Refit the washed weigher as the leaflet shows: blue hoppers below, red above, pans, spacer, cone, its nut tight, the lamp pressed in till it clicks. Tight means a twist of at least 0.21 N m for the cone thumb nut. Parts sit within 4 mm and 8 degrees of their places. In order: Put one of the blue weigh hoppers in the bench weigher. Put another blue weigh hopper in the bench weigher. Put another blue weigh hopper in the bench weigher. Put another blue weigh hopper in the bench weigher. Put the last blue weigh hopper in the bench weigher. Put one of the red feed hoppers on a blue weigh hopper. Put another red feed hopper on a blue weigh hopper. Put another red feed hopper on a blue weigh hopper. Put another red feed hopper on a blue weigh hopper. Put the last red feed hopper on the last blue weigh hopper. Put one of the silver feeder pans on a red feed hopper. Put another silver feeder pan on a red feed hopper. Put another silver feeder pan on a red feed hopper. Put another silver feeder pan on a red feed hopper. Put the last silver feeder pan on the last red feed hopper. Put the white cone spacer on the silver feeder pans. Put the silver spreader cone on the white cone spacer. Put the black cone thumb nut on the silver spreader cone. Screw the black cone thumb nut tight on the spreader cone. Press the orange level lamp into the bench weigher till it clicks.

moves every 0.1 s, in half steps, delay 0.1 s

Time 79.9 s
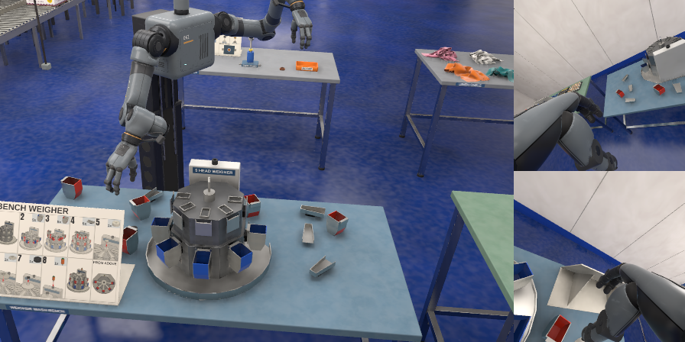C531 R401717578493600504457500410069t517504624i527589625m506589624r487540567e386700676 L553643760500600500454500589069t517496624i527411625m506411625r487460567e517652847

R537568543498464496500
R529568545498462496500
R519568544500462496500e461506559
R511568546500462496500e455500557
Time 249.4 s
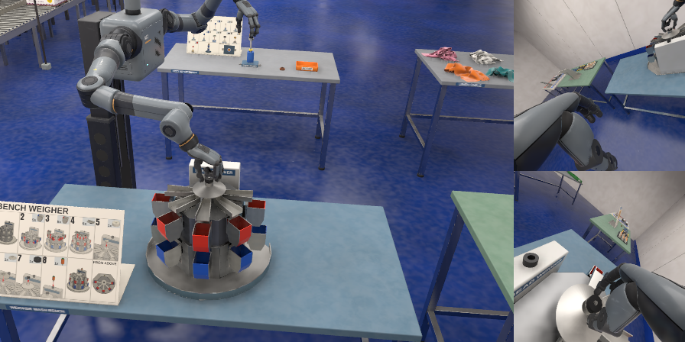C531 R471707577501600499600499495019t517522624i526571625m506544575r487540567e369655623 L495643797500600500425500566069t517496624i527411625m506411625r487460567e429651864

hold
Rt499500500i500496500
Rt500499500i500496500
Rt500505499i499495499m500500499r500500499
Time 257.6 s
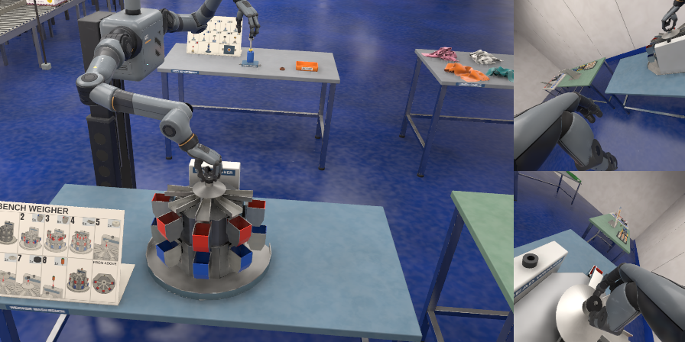C531 R471706578502600499600498494011t516527623i525565624m506544572r487540564e369652622 L495643797500600500424500566069t517496624i527411625m506411625r487460567e429651864

Rm500500497r500500497
Rm500500497r500500497
Rm500500497r500500497
hold
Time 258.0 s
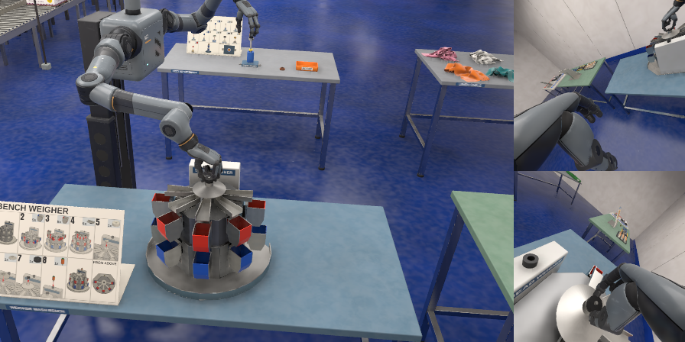C531 R471706578502600499600498494010t516527623i525564624m506544569r487540561e369652622 L494643797500600500424500566069t517496624i527411625m506411625r487460567e429651864

Rm500500497r500501497
R501500498
hold
Rm500501498r500501499
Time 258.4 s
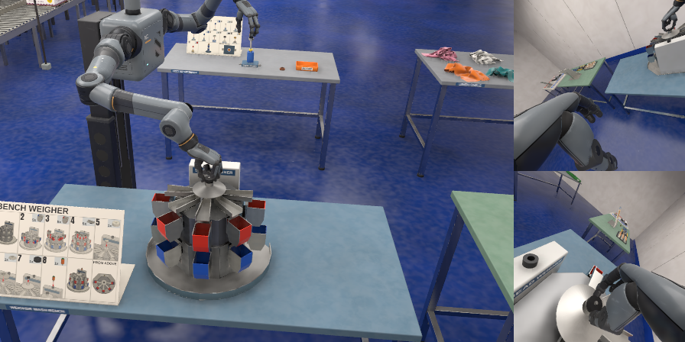C531 R471706578502600499600498494010t516527623i525564624m506544565r487541557e369652622 L494643797500600500424500566069t517496624i527411625m506411625r487460567e429651864

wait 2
R499500497500518500500
R499500497500538500500
R499500497500548500500
R499500497500550500500t506525491r500501500
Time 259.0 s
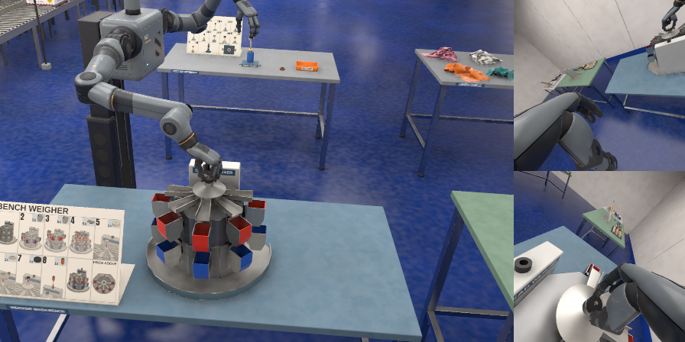C531 R471706578501600499598499481010t514527623i525564624m506545564r486542557e367651622 L494643797500600500424500566069t517496624i527411625m506411625r487460567e429651864

R497500497498550499500
R497500497499550497500t510525492
R497500497501550498500
R499500497500548500500
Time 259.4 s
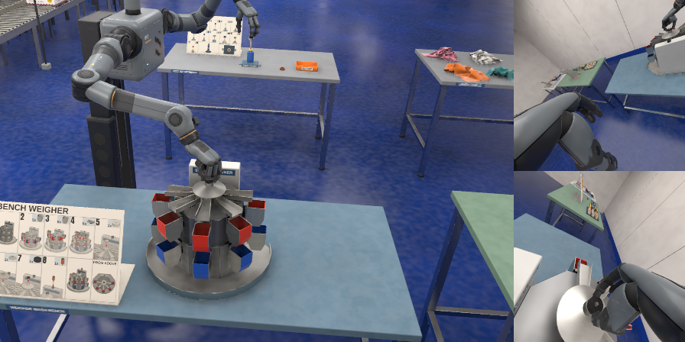C531 R471707578502600499585498447010t511528623i525563624m506545564r486543557e364650622 L495643798500600500424500566069t517496624i527411625m506411625r487460567e429651864

R499500497500536500500
R499498497500524500500t511525492
R499498497500518500500
R499500497500518500500t513526492
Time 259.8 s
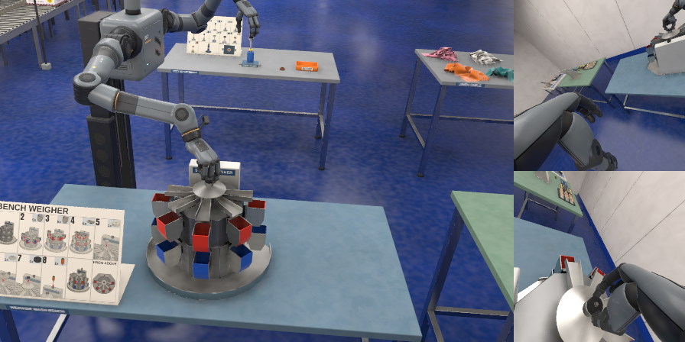C531 R470707578502600500568499427010t511528623i525563624m506545564r486543557e365653622 L495643797500600500424500566069t517496624i527411625m506411625r487460567e429651864

R499500497500518500500
R498498499500518500500
R498500499500518500500
R501500498500496500500
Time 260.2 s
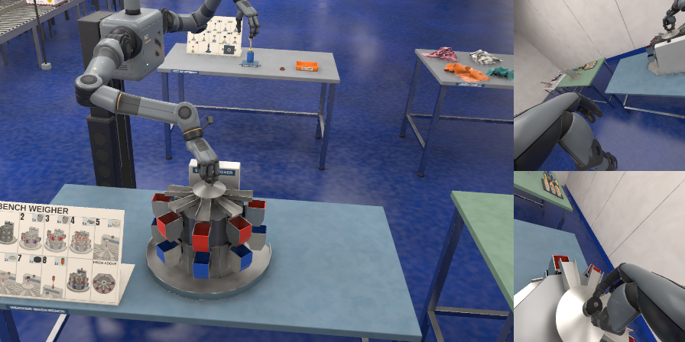C531 R470707578502600500559499419010t511528623i525563624m506545564r486543557e367654623 L495643797500600500424500566069t517496624i527411625m506411625r487460567e429651864

Rt514526491
hold
hold
hold
